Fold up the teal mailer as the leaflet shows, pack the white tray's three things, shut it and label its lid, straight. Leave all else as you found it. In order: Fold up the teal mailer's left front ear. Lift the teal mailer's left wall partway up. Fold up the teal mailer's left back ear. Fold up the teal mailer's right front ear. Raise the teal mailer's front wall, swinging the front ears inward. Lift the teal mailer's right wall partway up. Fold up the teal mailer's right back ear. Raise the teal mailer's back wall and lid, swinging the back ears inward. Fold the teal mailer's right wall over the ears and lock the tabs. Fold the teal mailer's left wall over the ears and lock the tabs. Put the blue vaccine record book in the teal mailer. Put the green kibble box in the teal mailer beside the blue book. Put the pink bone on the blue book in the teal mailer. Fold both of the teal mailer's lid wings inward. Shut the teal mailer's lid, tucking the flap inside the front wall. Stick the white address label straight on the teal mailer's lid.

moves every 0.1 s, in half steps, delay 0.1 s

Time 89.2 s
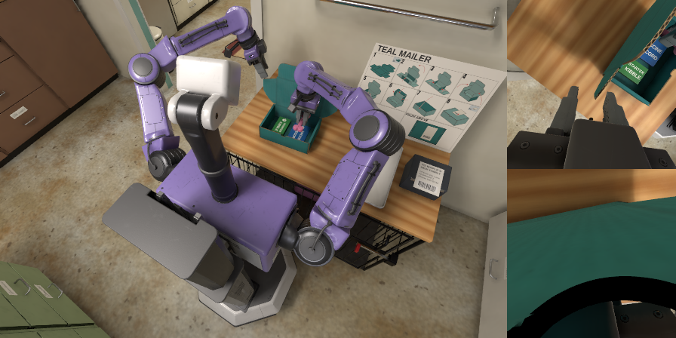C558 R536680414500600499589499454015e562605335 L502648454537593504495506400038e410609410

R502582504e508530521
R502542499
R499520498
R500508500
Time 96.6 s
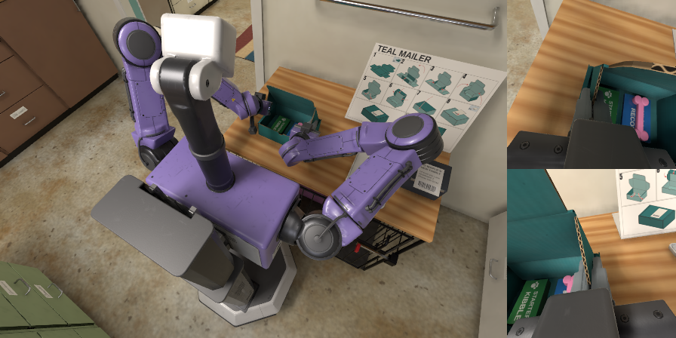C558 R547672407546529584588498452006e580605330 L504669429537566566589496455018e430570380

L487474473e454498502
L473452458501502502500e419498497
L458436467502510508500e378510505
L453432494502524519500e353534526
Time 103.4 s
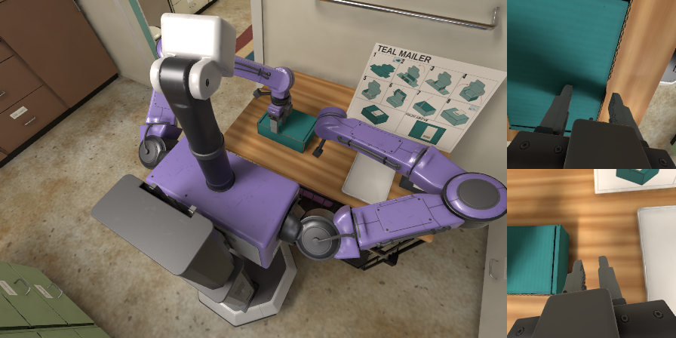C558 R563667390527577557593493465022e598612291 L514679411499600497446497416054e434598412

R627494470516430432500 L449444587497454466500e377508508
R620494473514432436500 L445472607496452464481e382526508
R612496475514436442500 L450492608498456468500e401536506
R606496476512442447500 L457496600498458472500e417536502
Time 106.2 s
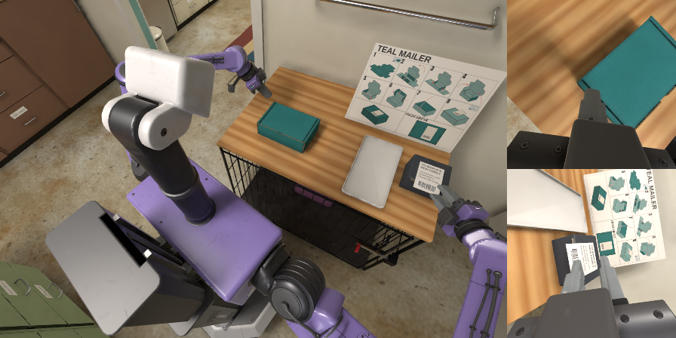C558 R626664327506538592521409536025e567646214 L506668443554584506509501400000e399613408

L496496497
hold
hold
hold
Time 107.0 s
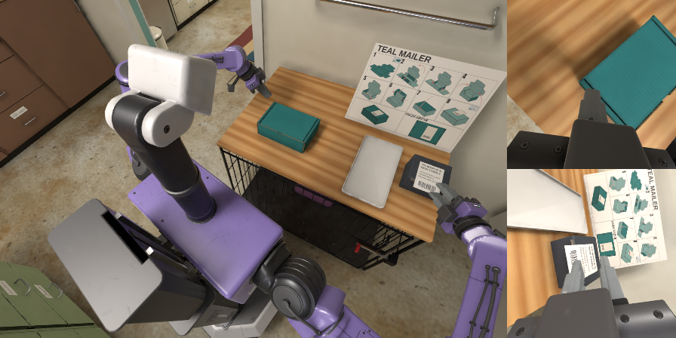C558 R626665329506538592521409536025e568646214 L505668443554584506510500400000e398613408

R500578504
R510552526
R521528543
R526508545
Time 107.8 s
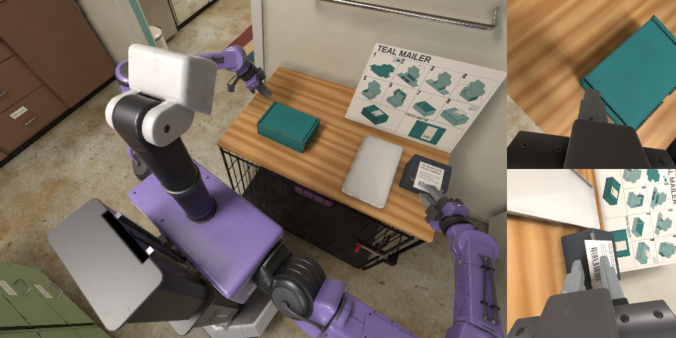C558 R630680336505538592521409537025e576633224 L505668443554584506510500400000e398613408

hold
hold
hold
hold
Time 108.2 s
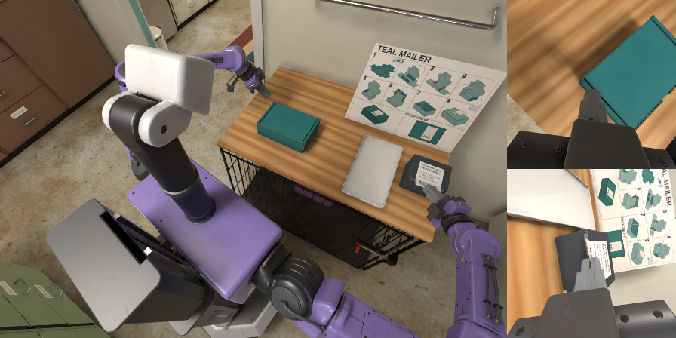C558 R630678336505536593519408535001e576633224 L505668443554584506510500400000e398613408

R496518495
R490516485
R481512474
R469500453e453596445
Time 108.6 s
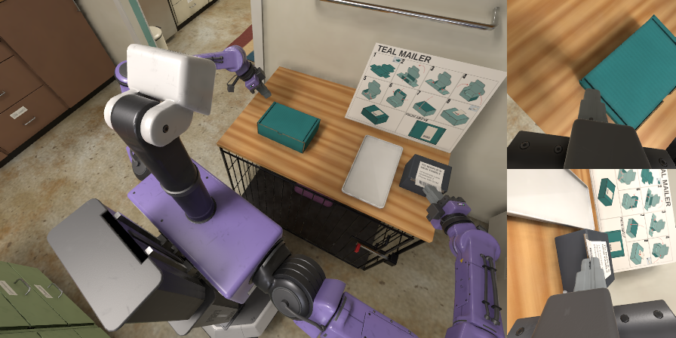C558 R630678336506536593519408534001e575635223 L505668444554584505510500400000e398613408

R463486438
R470460437
R475428452
R475406490
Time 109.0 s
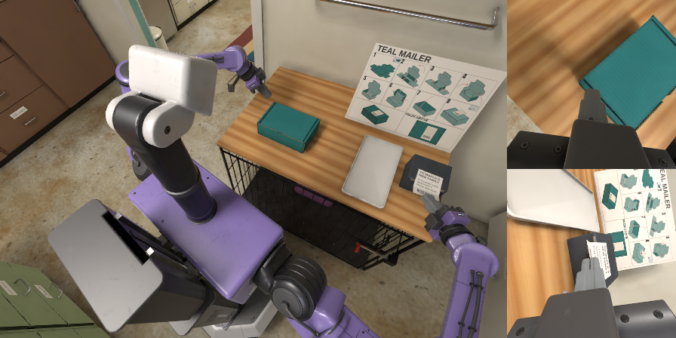C558 R624676327505537593521409536000e566651213 L505668443554584506509500400000e399613408

R467400520
R445426557498500501500
R418458579498502501500
R398484589
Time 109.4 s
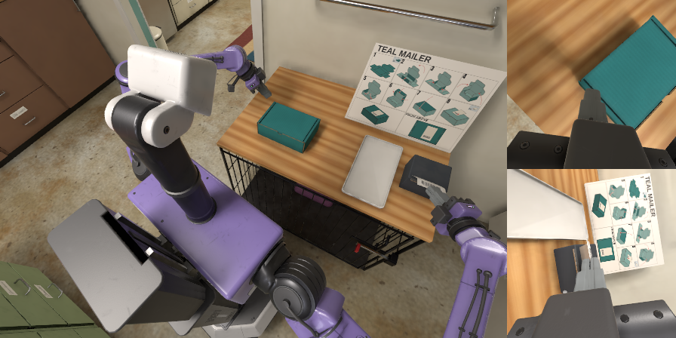C558 R618660329505538592521409537000e565649212 L505668443554584506510500400000e399613408

R392494590
R392498590
R393500591
R391498592502502499500
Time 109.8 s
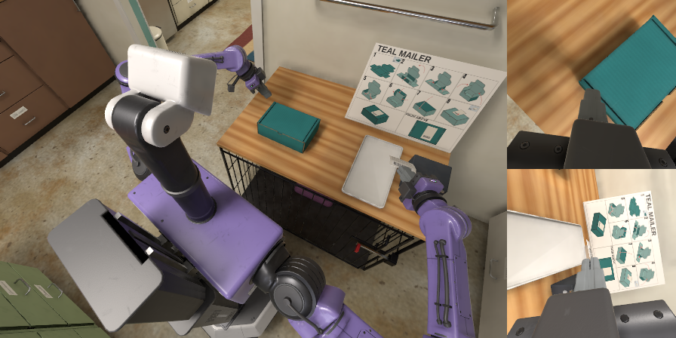C558 R600658345506539592522410537000e569642216 L505668443554584506510500400000e398613408

R390498590
R390496590
R392498590
R393498591
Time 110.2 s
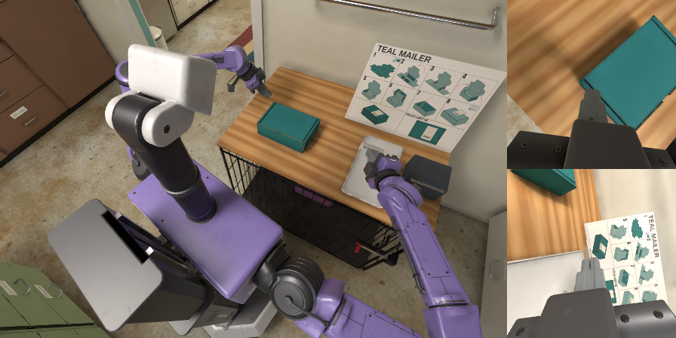C558 R581657362507539592522409536000e577630227 L505668443554584506510500400000e398613408

R393498591501502502500
R393496591
R393496591
R396498592
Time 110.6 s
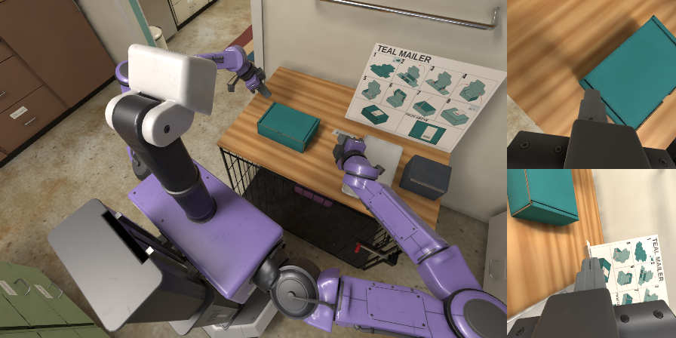C558 R562657378507539592523410537000e584621249 L505668443554584506510500400000e398613408

R396500592e489490647
R398506591e477498646
R398510591499504498500e466504645
R398516591e453506642
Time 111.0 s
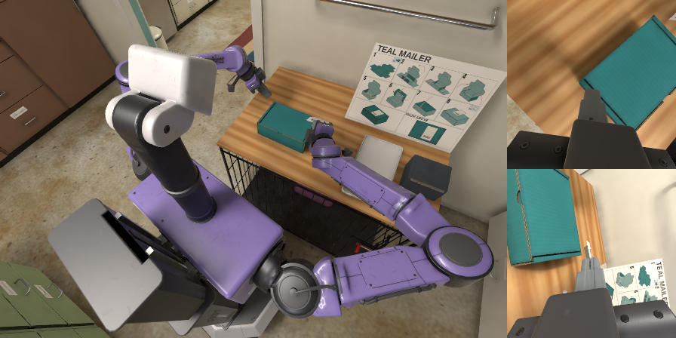C558 R543658395507539592523410536000e583618275 L505668443554584506510500400000e398613408

R404518586e443510632
R434514561502502499500e458510587
R470506530
hold
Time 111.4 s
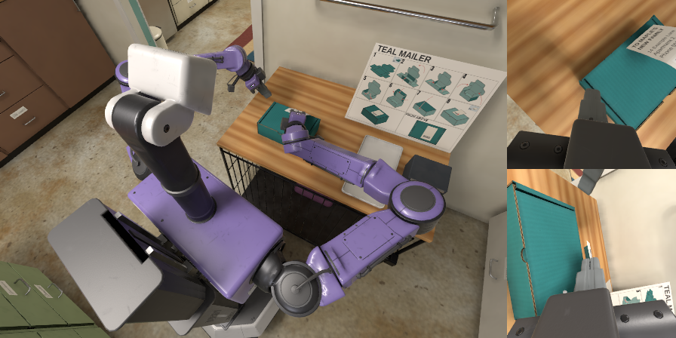C558 R525661410508539592523410537000e575619298 L505668443554584506510500400000e398613408

hold
hold
hold
hold
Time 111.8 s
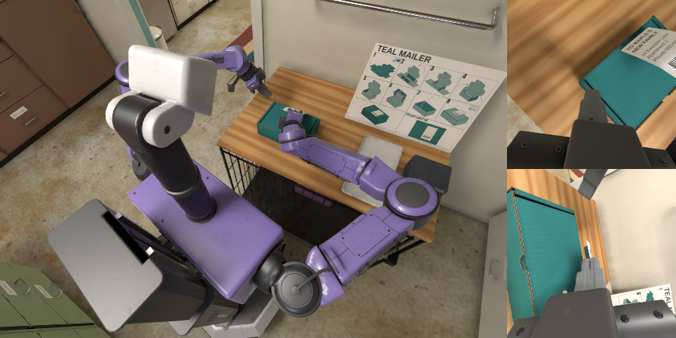C558 R525661411508538592523409536000e574620299 L505668443554584506510500400000e398613408

R503500501
hold
R503500501
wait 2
R499512498500498500500
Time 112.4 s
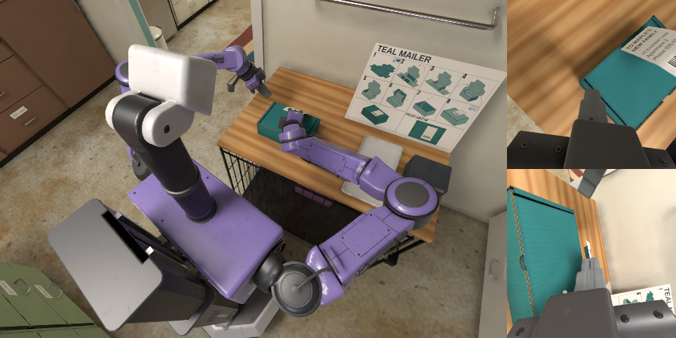C558 R525661411509538592523409536000e574620299 L505668443554584506510500400000e398613408

R496526495500496500500
R495536494500496500500
R495538494 L505500497
R493540490 L533498482
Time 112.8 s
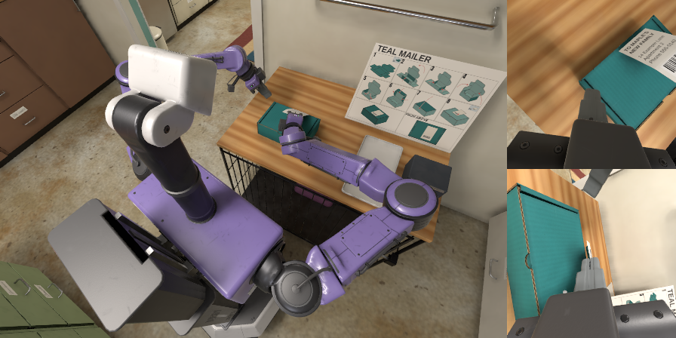C558 R525665411507538592522409536000e575622299 L505668443554584506510500400000e398613408

R490544485 L566498466
R490544483 L590498452
R493542486 L597500449
R496534491 L595508448e582480505
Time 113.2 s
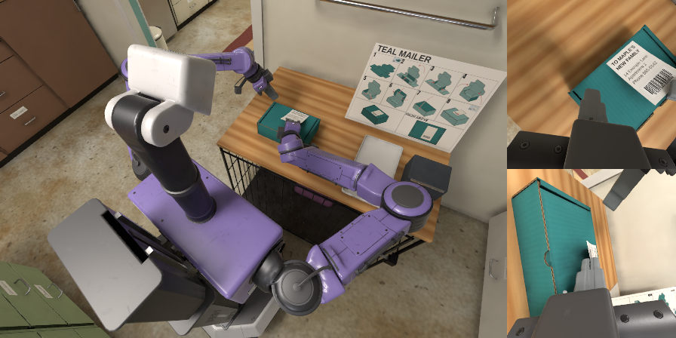C558 R523672409507538592522409536000e575627300 L514668439554584505510500400000e406610408

R495526494 L591518450
R496514497 L585536450
L578548454
L551550467
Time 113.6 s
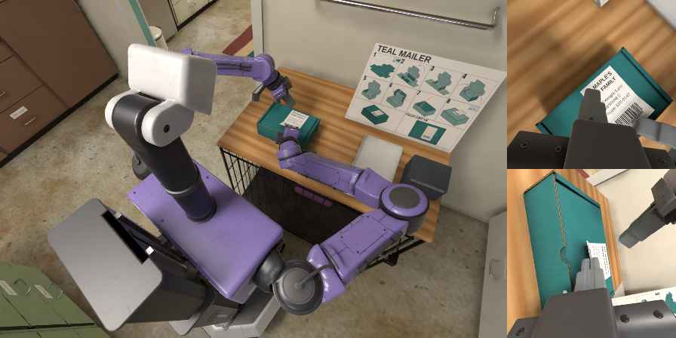C558 R523677407507538592522409536000e575630300 L531670429554584505510500400000e421606408

R500500500 L523542484
L504530498499500498500
R500500500500498500512 L498522501
L498512501
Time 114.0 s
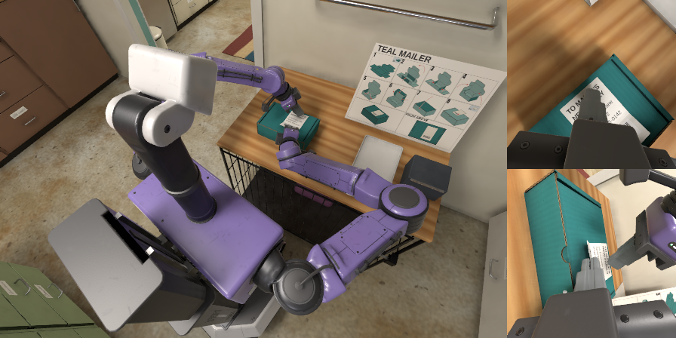C558 R523677407507538592522409536000e575630300 L537678425554584505509500400000e429607408

R500498500
hold
R501498497
R499492485
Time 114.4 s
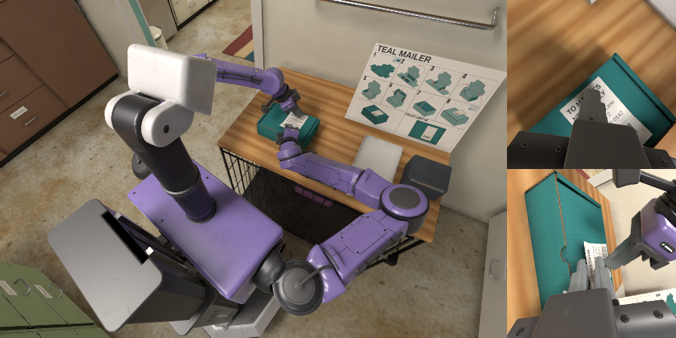C558 R523677407506538592522409536012e576630300 L537679425555584505509500400000e428608409

R499484470
R498472450 L500492500
R500458436 L496480495
R517436425e530466428 L482478471e478484495
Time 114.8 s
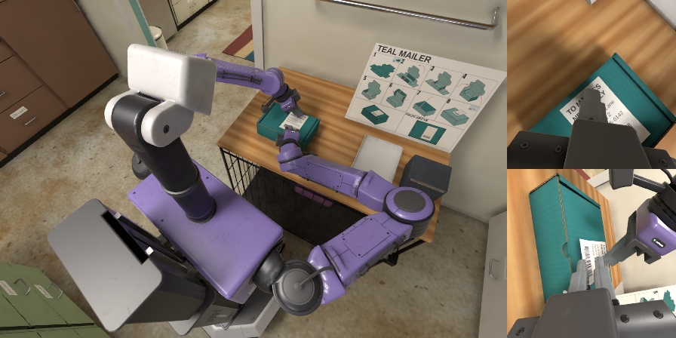C558 R522675403506538592522409536012e577628297 L537679425555584505509500400000e428608409

R539420424500502500528 L466486448e465478492
R567418428 L469510449
R579430438 L481524469
R562456459 L495526489
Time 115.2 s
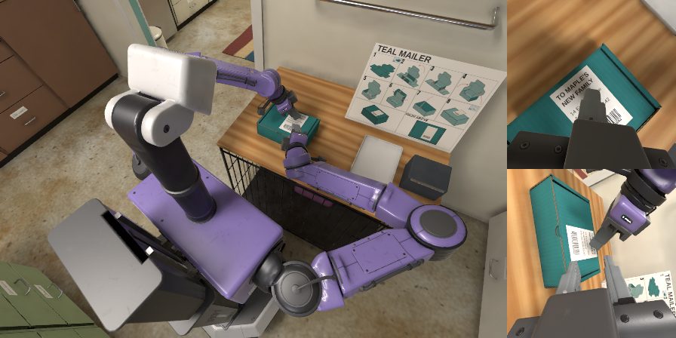C558 R528662389507538592522409536040e582622282 L533677418555584505509500400000e424604407

hold
R507496497 L499492498
L496480495
L483478473
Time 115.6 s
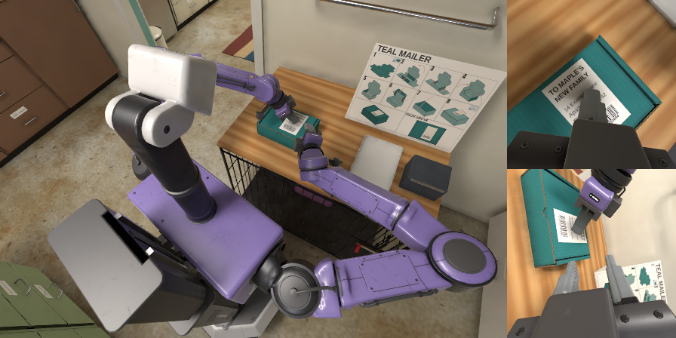C558 R535657384506538592522409536040e584619270 L532680417554584505509500400000e424604407

L468488447
L469510449
L481524469e492496497
L493526490
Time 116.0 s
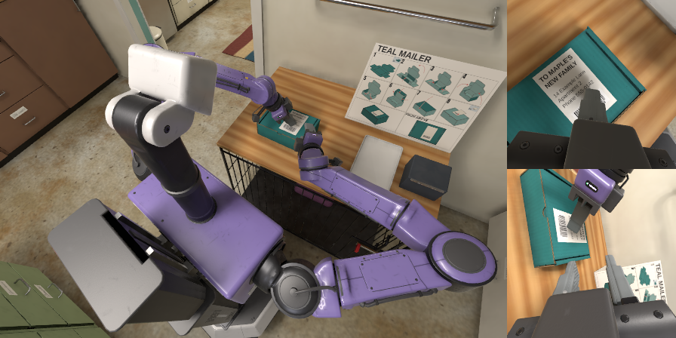C558 R535657384507538592522409536040e584619270 L528677410555584505509500400000e420600405

L497508499
L488464503
L476430509
L451416523
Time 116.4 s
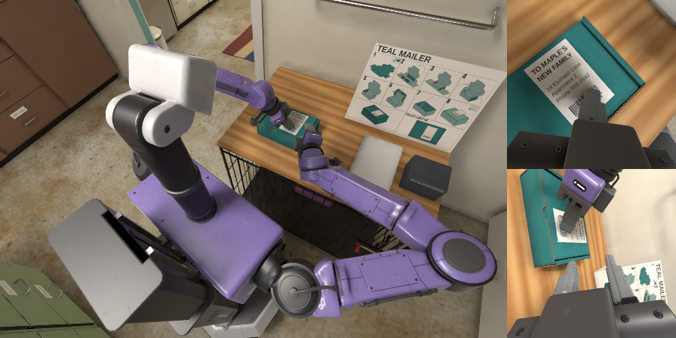C558 R536657384507538592522409536040e584619270 L526679409554584505509500400000e419600405

L428430535500500500515e406516494
L409452546
L401464552500500500531
L397472554
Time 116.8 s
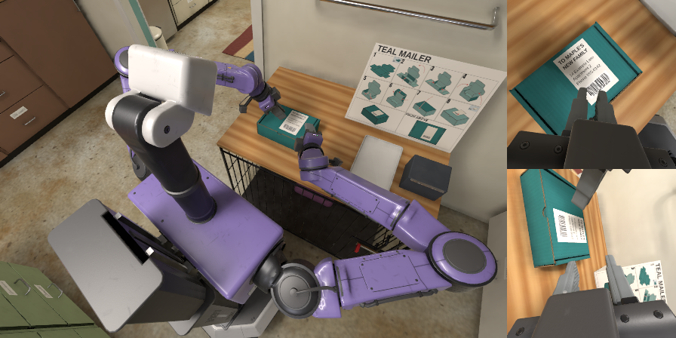C558 R536657384507538592522409536040e584619270 L516666415555583505510500400015e404602404

L402474549
L432484533
hold
hold
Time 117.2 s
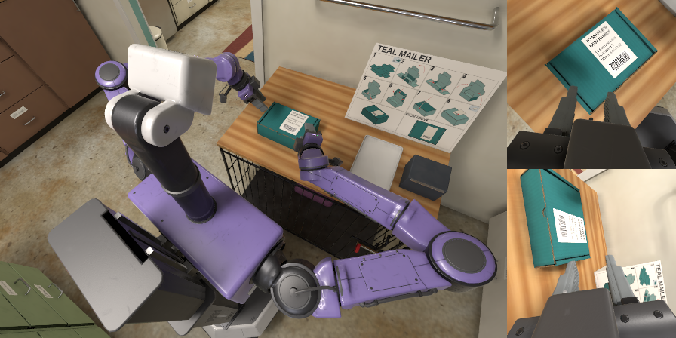C558 R535657384507538592522409536040e584619270 L499661424555583505510500400040e387610401

L501500502499500503500
hold
hold
hold
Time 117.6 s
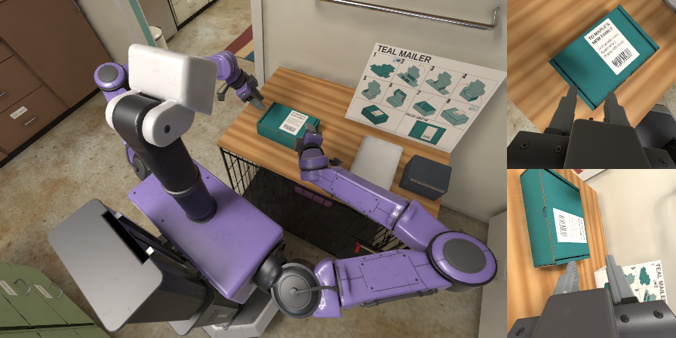C558 R536657384507538592522409536040e584619270 L498661424554584505509500400040e387610401

hold
hold
hold
hold
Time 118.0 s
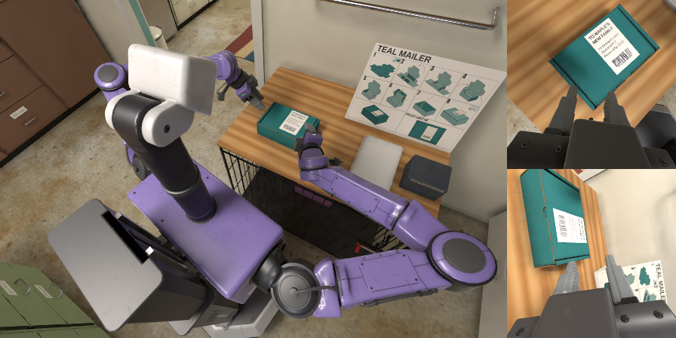C558 R536657384507538592522409536040e584619270 L498661424554584505509500400040e387610401

hold
L500498500
hold
hold
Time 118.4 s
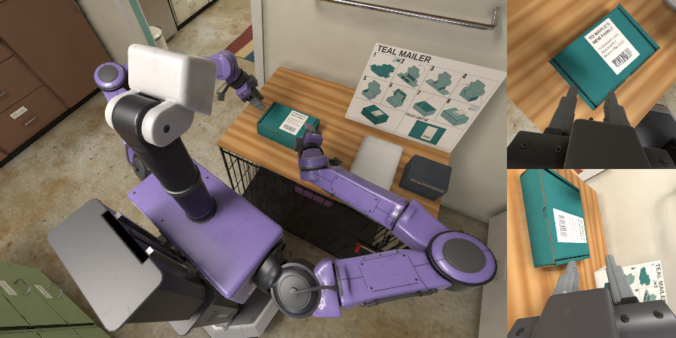C558 R536657384507538592522409536040e584619270 L498661424554584505509500400040e387610401

done
